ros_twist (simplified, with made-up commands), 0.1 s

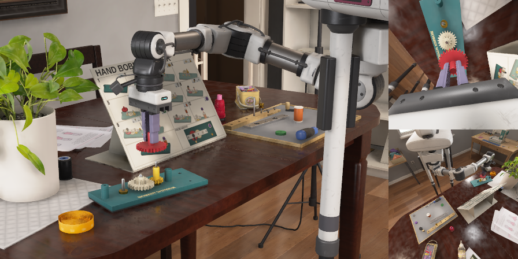R 304 551 137, 1 0 -100, 94 34 1, 15. Base. Camera -1139 999 583, 90 -35 -27, -37 -93 -1

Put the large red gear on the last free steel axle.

twist: {linear: {x: -0.098, y: 0.189, z: -0.062}, angular: {x: 0.00, y: -0.01, z: 0.33}}
gripper: {position: 0.000}
cmd_vel: {linear: {x: 0.000, y: 0.000}, angular: {z: 0.00}}
